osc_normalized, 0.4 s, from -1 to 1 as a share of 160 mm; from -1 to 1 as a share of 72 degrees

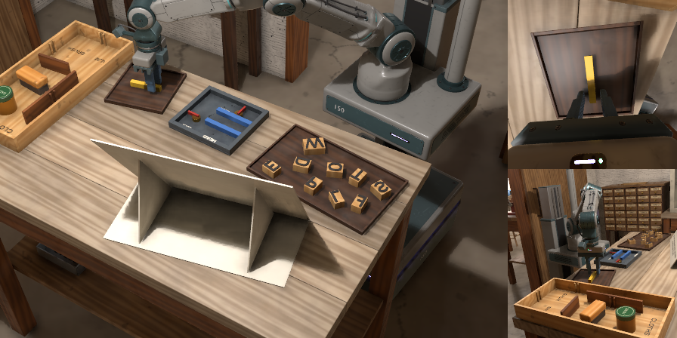R 526 -437 27, 0 0 -100, -93 -35 -1, 29. Camera 1512 743 1224, -54 -45 -71, -63 77 -2

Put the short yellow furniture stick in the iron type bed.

[-0.002, 0.001, 0.041, 0.000, 0.000, 0.000, 1.00]
